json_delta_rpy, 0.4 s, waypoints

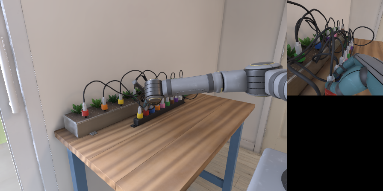R 634 -176 76, 69 -3 -72, 0 -100 4, 0, tips 15 32 104, 14 52 105, 5 38 52. Base. Camera 144 366 354, 65 -70 -30, -73 -68 -1

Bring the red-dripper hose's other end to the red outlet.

{"arm": {"position": {"x": 1.0, "y": 3.9, "z": -11.3}, "rotation": {"roll": 0.3, "pitch": 0.4, "yaw": 0.1}, "thumb": {"thumb_x": 1.9, "thumb_y": 29.3, "thumb_z": -16.6}, "index": {"index_x": 5.4, "index_y": -31.2, "index_z": -18.0}, "middle": {"middle_x": 0.0, "middle_y": -0.4, "middle_z": 0.2}}, "base": {"forward": 0.0, "left": 0.1, "turn_left": 0.0}}
